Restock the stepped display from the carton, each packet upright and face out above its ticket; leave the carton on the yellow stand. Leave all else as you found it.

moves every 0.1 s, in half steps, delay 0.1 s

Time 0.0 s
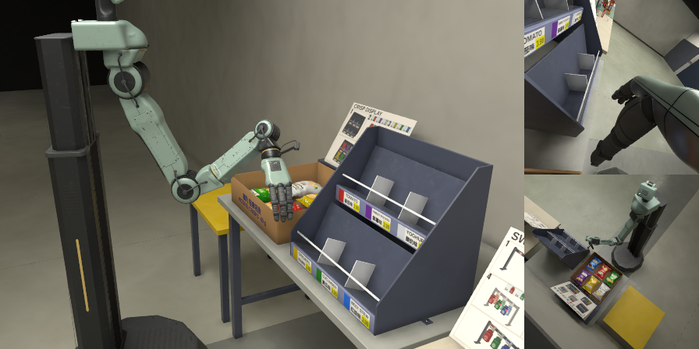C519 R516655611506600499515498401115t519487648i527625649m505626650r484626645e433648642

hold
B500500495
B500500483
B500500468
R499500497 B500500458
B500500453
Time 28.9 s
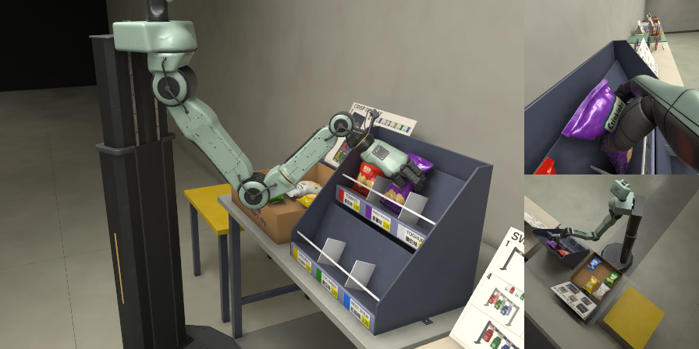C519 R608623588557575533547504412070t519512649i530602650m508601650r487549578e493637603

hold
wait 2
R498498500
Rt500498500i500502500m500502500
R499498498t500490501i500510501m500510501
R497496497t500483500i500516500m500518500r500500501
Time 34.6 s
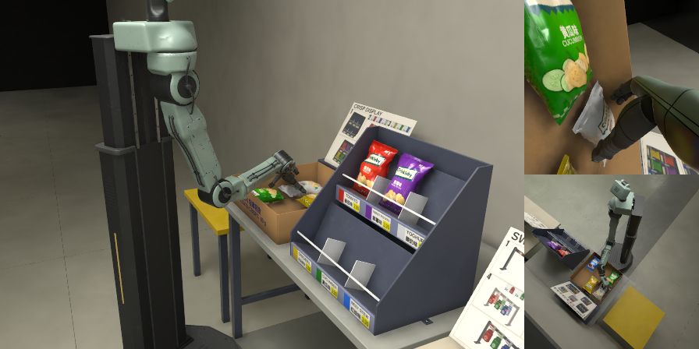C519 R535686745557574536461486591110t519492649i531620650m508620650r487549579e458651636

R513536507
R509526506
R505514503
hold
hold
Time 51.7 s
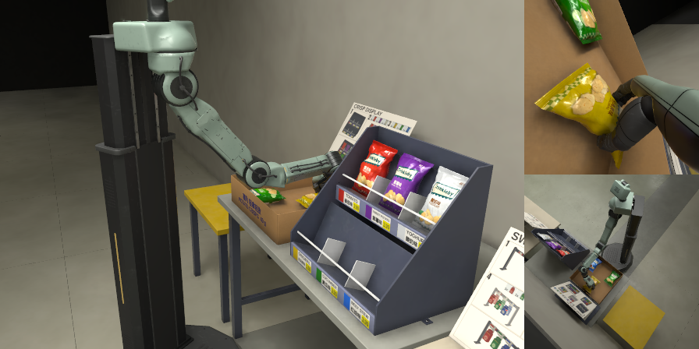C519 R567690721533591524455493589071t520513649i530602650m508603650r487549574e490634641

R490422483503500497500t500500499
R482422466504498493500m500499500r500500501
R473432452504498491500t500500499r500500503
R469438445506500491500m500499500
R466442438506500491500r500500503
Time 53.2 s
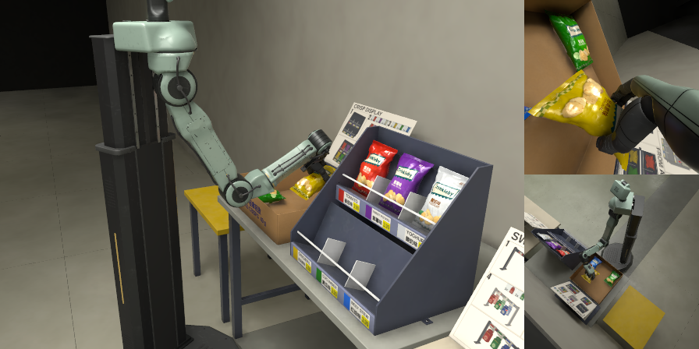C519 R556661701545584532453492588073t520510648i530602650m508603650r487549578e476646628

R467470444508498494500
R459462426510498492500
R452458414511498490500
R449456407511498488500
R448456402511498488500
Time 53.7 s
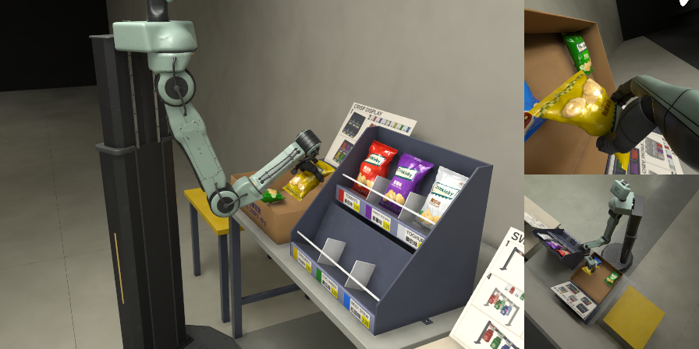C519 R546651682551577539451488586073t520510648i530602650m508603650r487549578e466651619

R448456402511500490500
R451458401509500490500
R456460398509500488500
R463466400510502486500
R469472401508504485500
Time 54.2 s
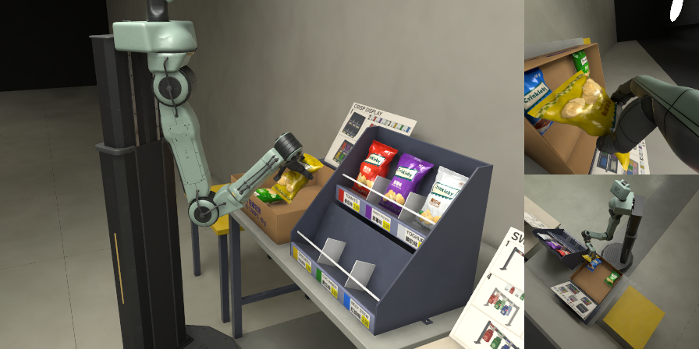C519 R533638655559565547450485585073t520510648i530602651m508603650r487549578e452655610

R480478400508506485500
R491488399508508485500
R499496397509508482500
R509502393508508477500
R518508389507510471500
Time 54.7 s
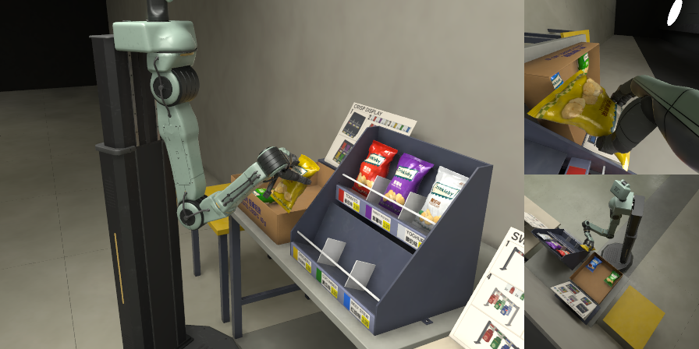C519 R530634623573548548452486587073t520510648i530602650m508603650r487549578e445656605

R528514388509510463500
R541526401512508460500
R561542431516508463500
R569550462514508470500
R567548494506506483500
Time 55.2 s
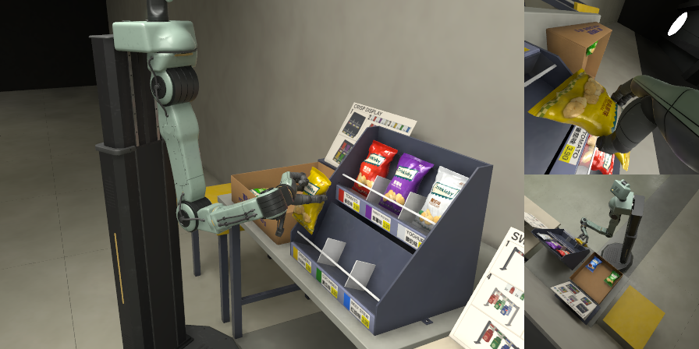C519 R541639602586517548454489588073t520510648i530602651m508603650r487549578e445656601

R558544517
R548542522498502501500
R539546518497502503500
R526552511495500505500
R513554505492500506500
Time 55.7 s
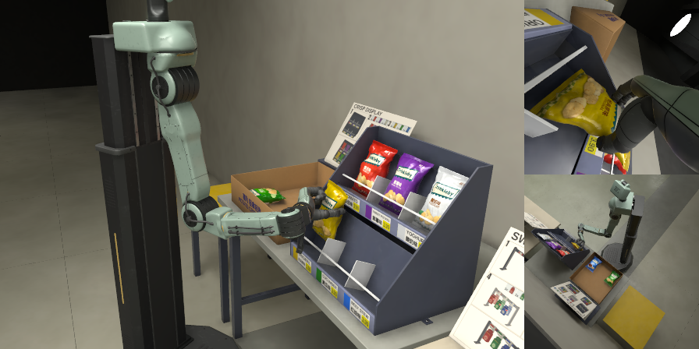C519 R555652606588513546454491589073t520510648i530602651m508603650r487549578e450655600

R504544501492500506500
R496534499494500507500
R494530499494498509500
R494522499494498507500
R498510500
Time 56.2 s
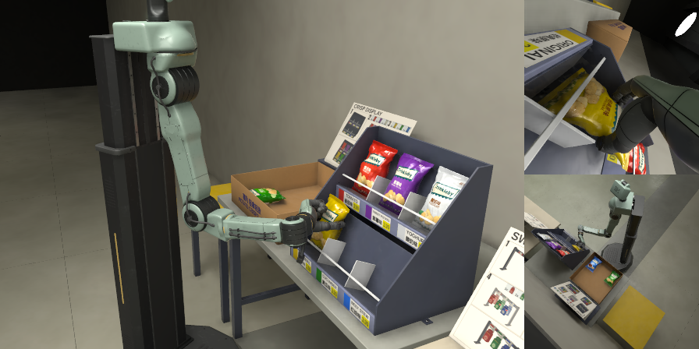C519 R555663606586521547454493588073t520510648i530602651m508603650r487549578e450655600

hold
R500500500
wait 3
R499500498t500499501i500501500m500501500
R497498497t500492501i500508500m500508500r500500501
Rt500485501i500515500m500515500r500500502
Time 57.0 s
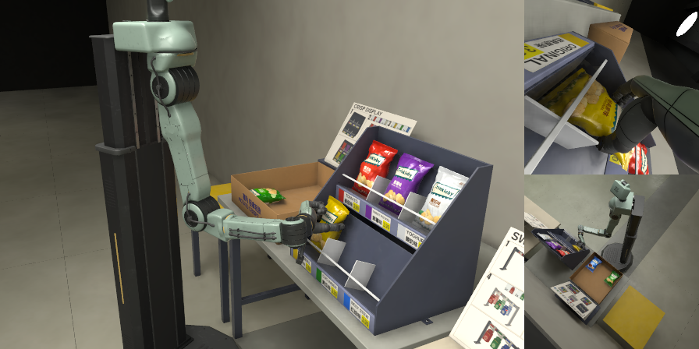C519 R554664605586522546454494588075t520509649i530602651m508603650r487549578e450655600

R496498499t500485500i500515500m500515500
R496498499t500489499i500511499m500510500
R497498497
R495498497
R493498496
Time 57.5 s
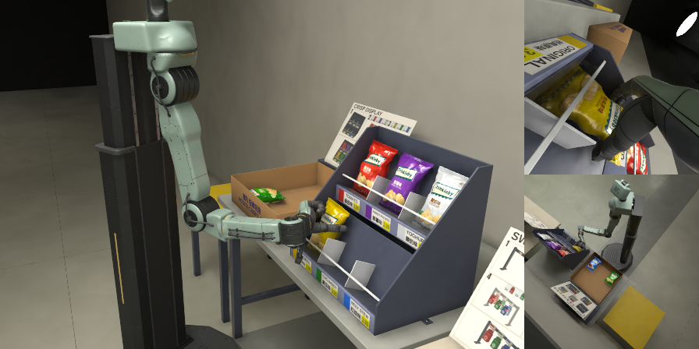C519 R553663605586522546454494588109t520492648i530620650m509620650r487549580e450655600

R489496493
R480492489
R454480476500502502500
R429470472502502507500
R417462502503504519500
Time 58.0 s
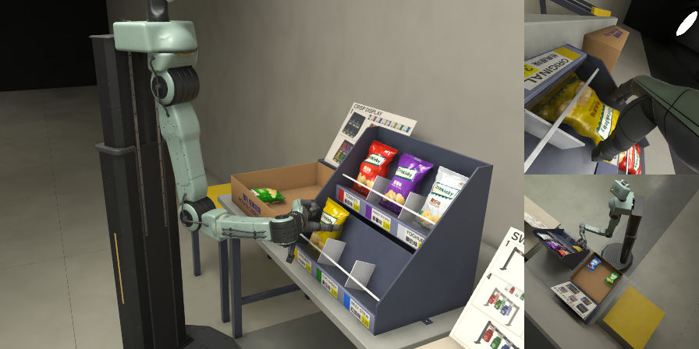C519 R543659600586524546455492589110t520491648i530620650m509620650r487549580e445656602

R418460539504506532500
R426470574500504539500
R438482598494498542500
R448490609490494539500
R454494608490492532500
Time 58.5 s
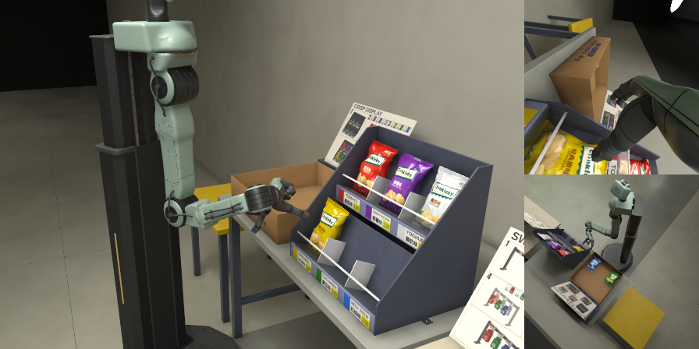C519 R525653617575551542462482591110t520491648i530620650m509620650r487549580e433657611

R459496603491490527500
R463500598491488520500
R466502595492488516500
R471504590494488515500
R474504586495488513500
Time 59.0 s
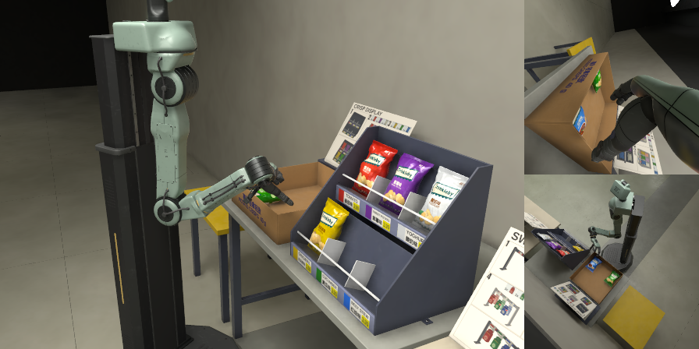C519 R514654644558571540459483590110t520491648i530620650m509620650r487549580e424657614

R475506584493490511500
R475508584496492509500
R474510586496492507500
R474512586496492507500
R472514586499496506500
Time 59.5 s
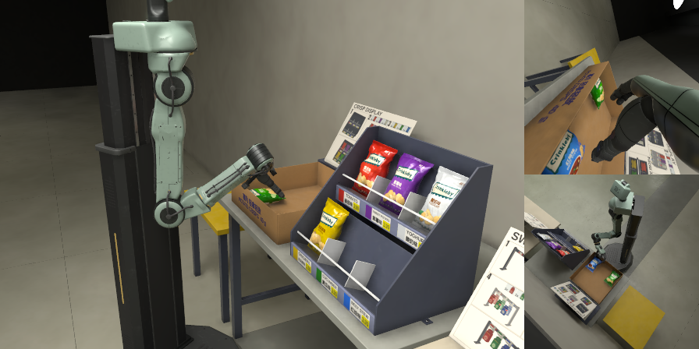C519 R507657667548579539454485587110t520491648i530620650m509620650r487549580e423656610

R472514588499498506500
R470516587499498506500
R470520585499498504500
R472522588499500504500
R471526592499502506500
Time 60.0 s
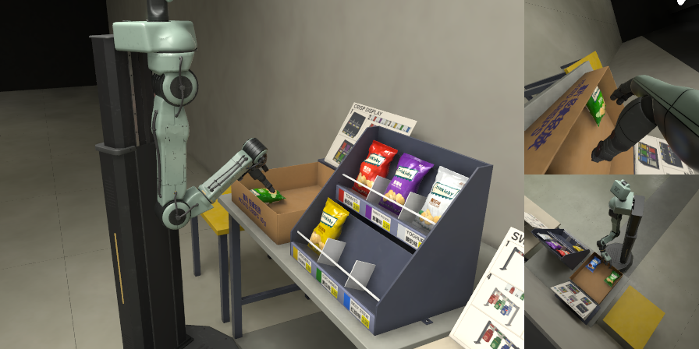C519 R499662691544583536454486588110t520491648i530620650m509620650r487549580e426657607

R470532595498504508500
R470538594498504508500
R474542586499504506500
R481538565501504504500
R489530545501502504500
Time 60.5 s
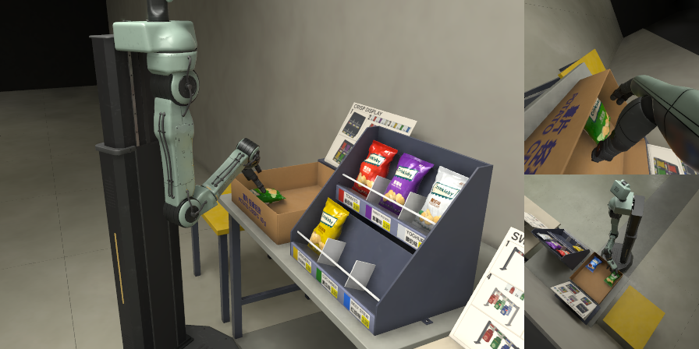C519 R491672715540586530459487591110t520491648i530620650m509620650r487549580e433657610

R495518521
R498504508
hold
hold
R520496509499502506500
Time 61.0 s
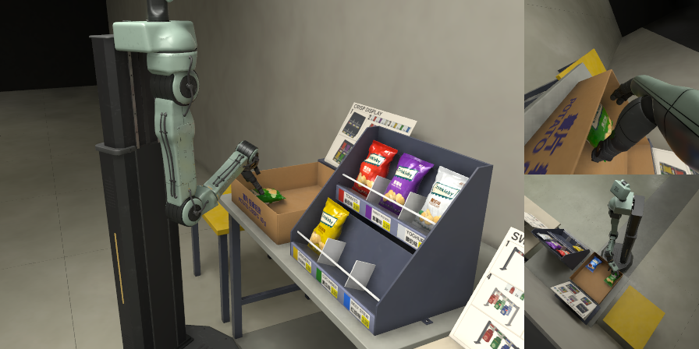C519 R490675719539587530460486591110t520491648i530620650m509620650r487549580e434657612

R538492520497504514500
R538496528493504521500
R530502530492504525500
R516500518494504515500
R503498505499502506500
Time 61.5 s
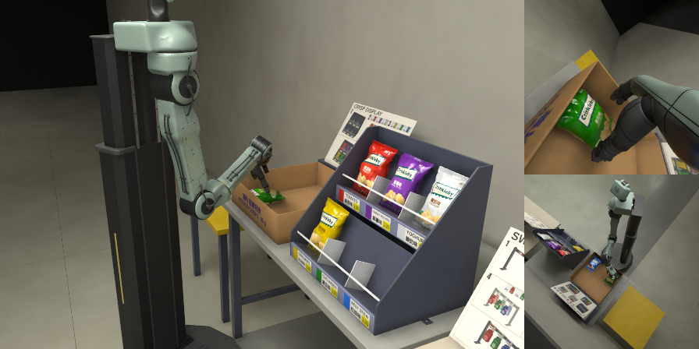C519 R498675725526593525466485593110t520491648i530620650m509620650r487549580e444656623

hold
hold
R495516503500500502500
R488534507497502505500
R485546509497502505500
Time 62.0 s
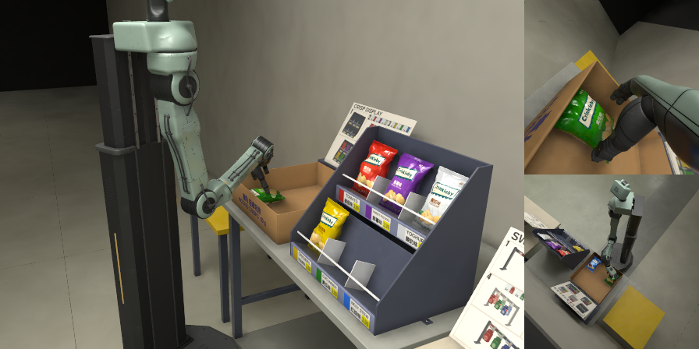C519 R496679725523595523467485593110t520491648i530620650m509620650r487549580e445656624

R488550507497502505500
R495548505
R501542504
R503536505
R501528502
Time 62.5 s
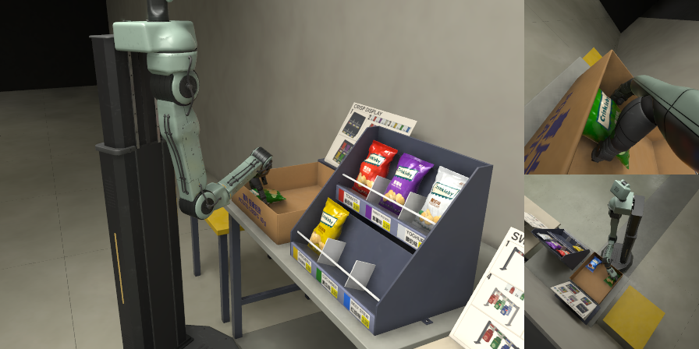C519 R495690727520596521468486594110t520491648i530620650m509620650r487549580e444656623

R502514500
hold
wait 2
Rt500503500i500498500m500499500
Rt500507500i500494500m500495500
Rt500510500i500491500m500492500
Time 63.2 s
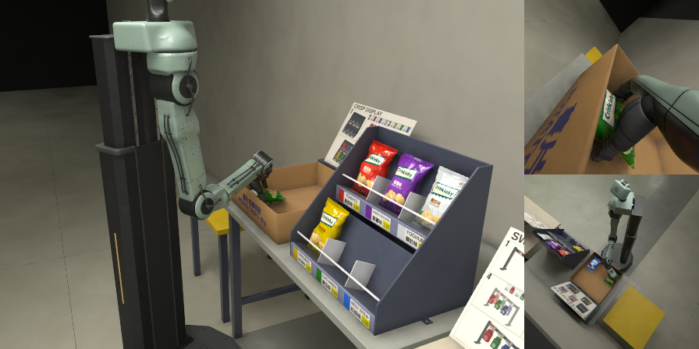C519 R495693727521595521468486594107t520493648i530619650m509620650r487549580e443656623

Ri500490500m500489500
Rt500506500i500495500m500495500
Rt500505500i500495500m500495500
Rt500505500i500498500m500499500
Rt500509501i500496501m500497500r500500498
Rt500513501i500494501m500495500r500500496
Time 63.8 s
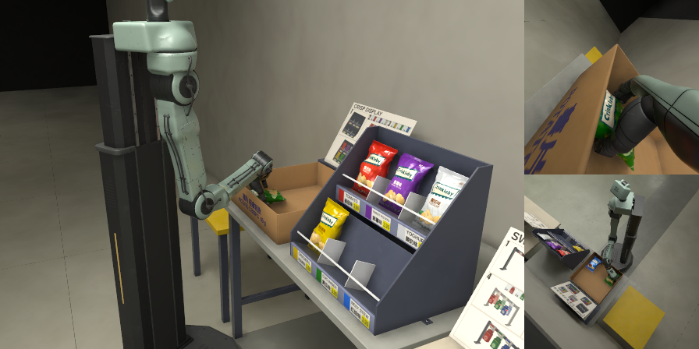C519 R495693727521595521468486594084t520505648i530608650m508609650r487549580e443656623

Rt500510500i500495500
R500498500t500506500r500500496
R500486500i500497500m500497500r500500497
R500470500i500497500m500497500r500500497
R502450499t500501500r500501497
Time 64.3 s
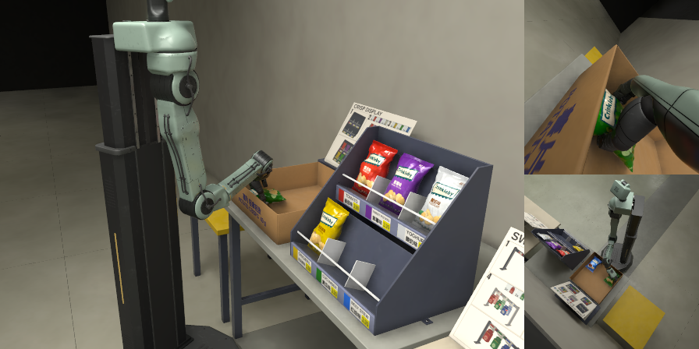C519 R495691727521595521468486594071t520514649i530603650m508605650r487549574e444656623

R505434495502500499500t500501500r500501499
R518420484510502494500r500501501
R530412472515504491500t499500500r500500503
R530422462516506494500
R526438461517508496500r500499503
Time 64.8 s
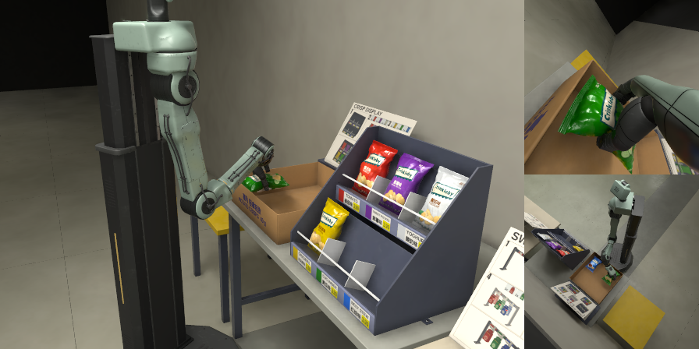C519 R499672724525593527469481593071t520513649i530602650m508603650r487550573e445656623

R519456468513506499500
R512472476508506500500
R505488487i501500500r500500501
Rr500500501
Rt500501500
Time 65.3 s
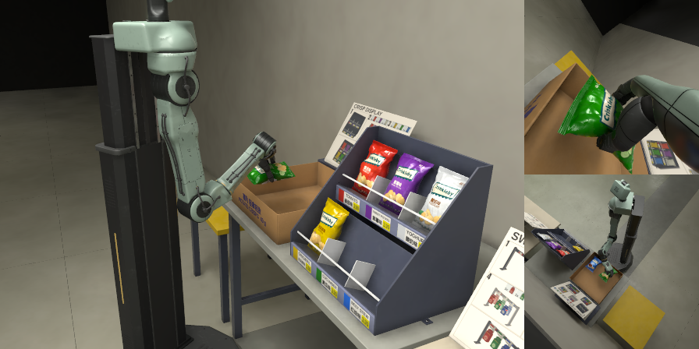C519 R504661717528589536474471592071t519512649i530602650m508603650r487549576e443656619

R500500500r500500501
hold
hold
R504488483506504501500
R512474462511510505500
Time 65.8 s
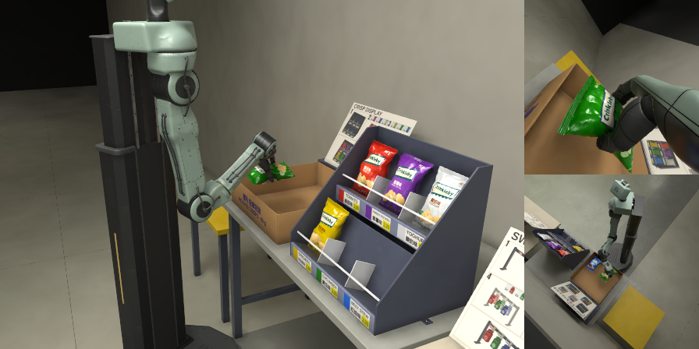C519 R504661716528589536474471592072t519512649i531602650m508603650r487549578e443656619

R518460438518518509500
R523450419524524510500
R525442407526526513500
R526440405527526515500
R526444405525528515500
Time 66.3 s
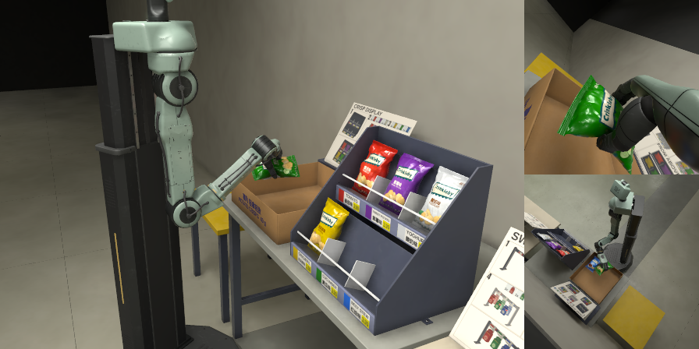C519 R510647696528583549496451587072t519512649i531602650m508603650r487549578e434657611

R525448407523528514500
R525448409523526516500
R525450409525526517500
R525454407523528516500
R526458405523528516500
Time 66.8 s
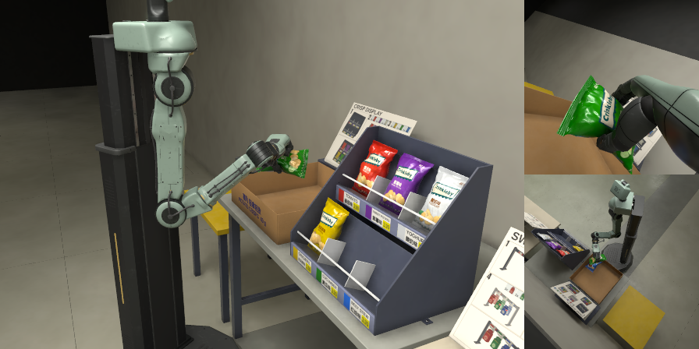C519 R517631669530573561528432567072t519512649i531602650m508603650r487549578e424657611

R528462404523528516500
R531466401522532518500
R535470395522538520500
R538480390523542524500
R541490389524546527500
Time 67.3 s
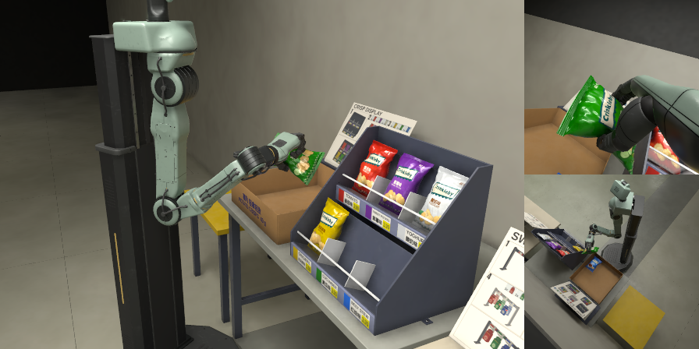C519 R525622643538565566555427541072t519512649i531602650m508603650r487549578e424656614

R543500387525552531500
R542508389527554534500
R540516390529556534500
R538522392529558532500
R533526393530558530500
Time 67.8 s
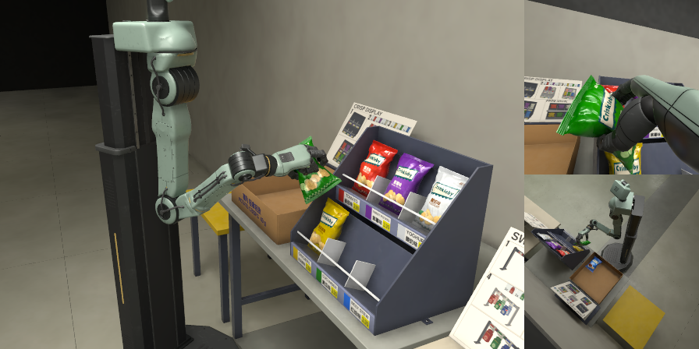C519 R536624613550561562582445488072t519512649i531602650m508603650r487549578e425657616

R530528396530560526500
R528530398530562522500
R527534402530562520500
R525538407529560516500
R526540412528560511500
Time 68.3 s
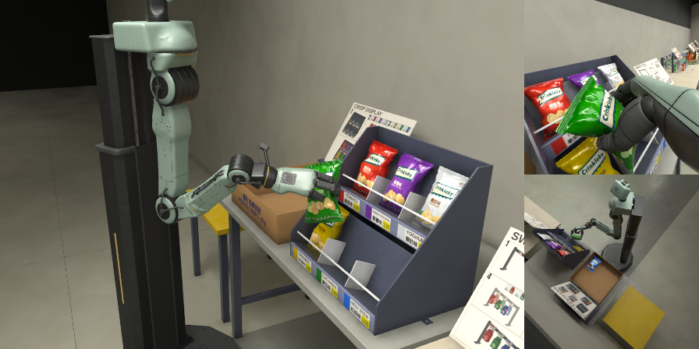C519 R545632584567557547569475432072t519512649i531602650m508603650r487549578e425657617

R533546426527556509500
R543552443523550506500
R550556459518544502500
R559554486510528501500
R563550512504514501500
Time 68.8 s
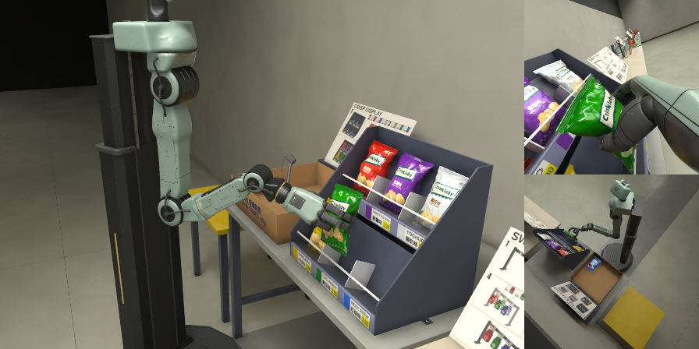C519 R556645567581553526532497405072t519512649i531602650m508603650r487549578e428657614

R556546522
R546546522498502501500
R535550517497500505500
R522552512496500507500
R507548504496500507500
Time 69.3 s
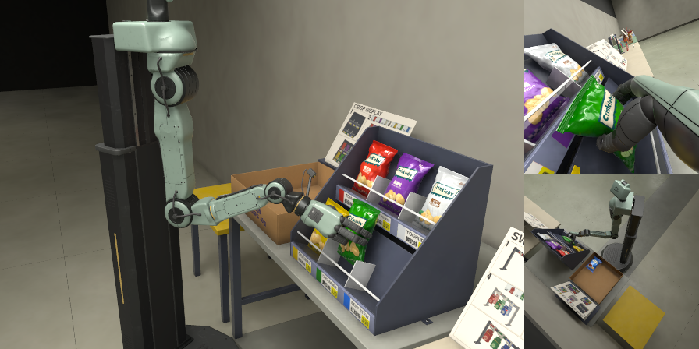C519 R569659571580555523529498404072t519512649i531602650m508603650r487549578e434657611

R498540500496500507500
R494532499496500507500
R492524498498500508500
R496512499
R500504500500500502500
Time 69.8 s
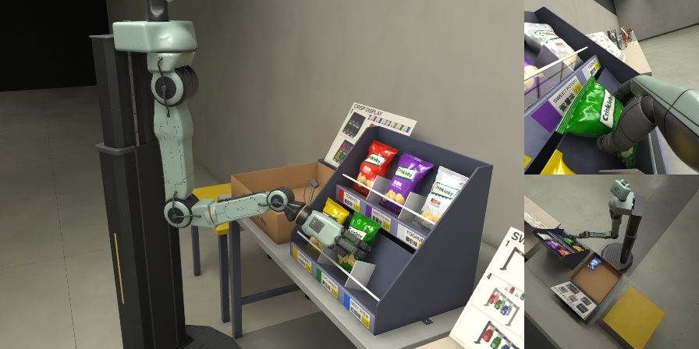C519 R568668571577561521529497404072t519512649i531602650m508603650r487549578e433657611

R500500500
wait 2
Rt500498500i499502500m500502500r500500501
R498498500t500491501i500509501m500508501
R496496499t500483500i499513500m500515500r500500502
Rt501484500i500513500m500515500
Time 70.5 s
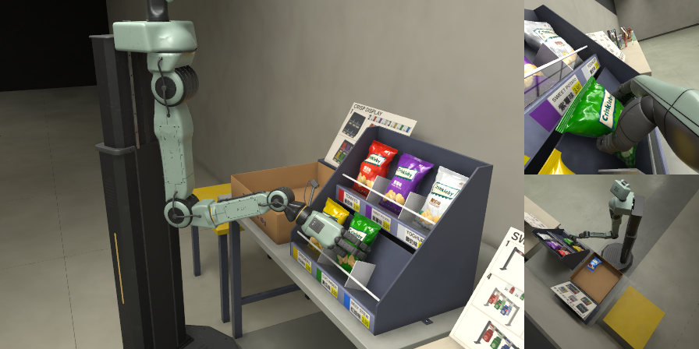C519 R568668571576561521529497404078t519508649i531605650m509606650r487549578e433657611

R497498497t501489499i500510499
R497496497
R496496499
R496496499
R493494496
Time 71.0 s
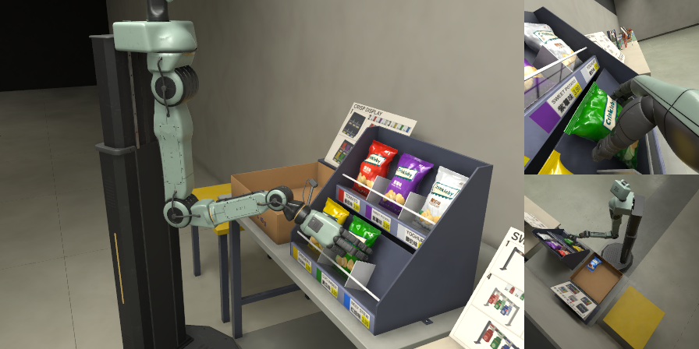C519 R567667571576561521529497404109t520492649i531620650m509620650r487549580e432657611

R487490495
R469476492498498501500
R448458487498494501500
R443450498491484504500
R453448521480468505500
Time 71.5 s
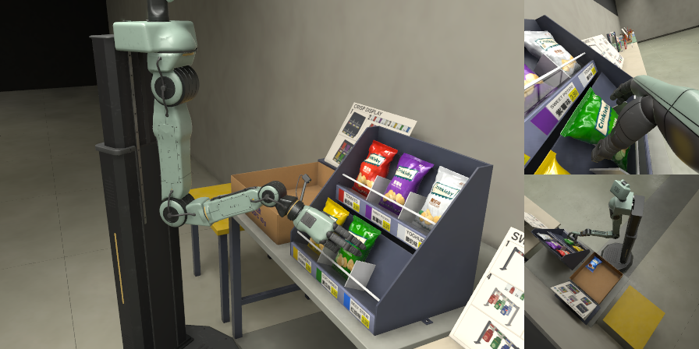C519 R558660568575562522532495406110t520492649i531620650m509621650r487549580e427657614

R464452538474458506500
R471456548472452505500
R476460556470448505500
R478462564467444500500
R478466571464442497500
